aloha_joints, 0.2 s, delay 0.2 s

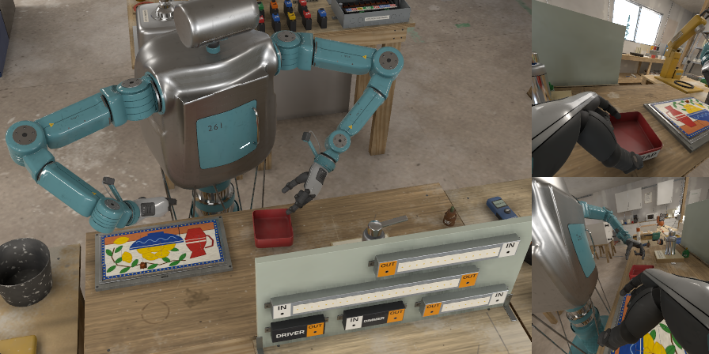R joints 107 91 -122 118 -40 71 141, 239 -281 148, -68 33 -66, 45 89 -2, 50, tips 15 3 125, 15 92 125, 6 43 74. L joints 93 56 -123 125 6 -6 123, 367 65 89, -32 -69 -65, -91 42 0, 50, tips 15 -2 124, 15 -91 125, 6 -43 74. Torso joints 283. Base. Camera 1487 -682 1381, -64 38 -67, 52 85 -1
[1.616, 0.986, -2.147, 2.178, 0.110, -0.103, 2.145, 0.52, 0.015, -0.002, 0.124, 0.015, -0.091, 0.125, 0.006, -0.043, 0.074, 1.866, 1.594, -2.124, 2.059, -0.705, 1.240, 2.462, 0.52, 0.015, 0.003, 0.125, 0.015, 0.092, 0.125, 0.006, 0.043, 0.074, 0.283, 0.000, 0.000, 0.000]

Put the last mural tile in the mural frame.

[1.616, 0.985, -2.148, 2.179, 0.110, -0.103, 2.145, 0.52, 0.015, -0.002, 0.124, 0.015, -0.091, 0.125, 0.006, -0.044, 0.075, 1.827, 1.875, -2.085, 2.086, -0.720, 1.194, 2.500, 0.52, 0.015, 0.003, 0.124, 0.015, 0.091, 0.125, 0.006, 0.044, 0.073, 0.283, 0.000, 0.000, 0.000]
